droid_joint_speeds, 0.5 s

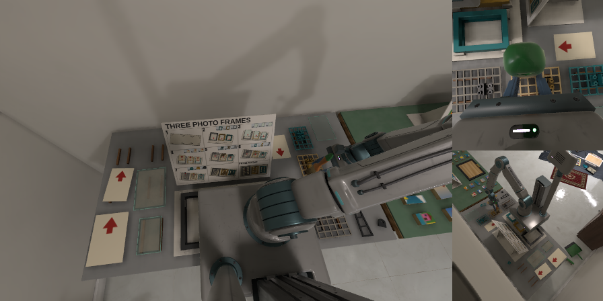R joints 86 48 25 121 -4 42 -152, 243 -263 82, 4 52 -85, 100 0 5, 35. Torso joints 615. Base. Head -6 62. Camera -13 144 797, 47 -5 -88, -10 -99 0

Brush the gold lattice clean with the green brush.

[0.07, -0.07, -0.04, 0.06, 0.02, 0.02, -0.10, 0.78, -0.002, 0.000, 0.000, 0.000, 0.00, 0.00]
